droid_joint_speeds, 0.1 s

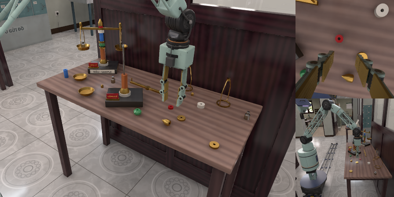R joints 27 42 95 1 44 -19, 763 -367 847, 0 2 -100, -15 -99 -1, 58. Torso joints 11. Base. Camera -106 -638 1365, 79 35 -50, 42 -91 2

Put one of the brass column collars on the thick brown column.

[0.19, 0.11, -0.05, 0.00, -0.06, -0.18, 0.67, 0.000, 0.000, 0.000, 0.00]
